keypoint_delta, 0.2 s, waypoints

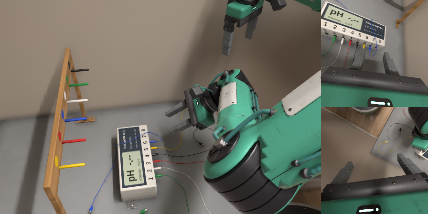R 218 424 721, 0 100 0, -68 0 -73, 110. L 31 598 579, -75 66 6, -15 -26 95, 44. Camera 1519, 0 68 73, 100 0 0

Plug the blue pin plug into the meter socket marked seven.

done
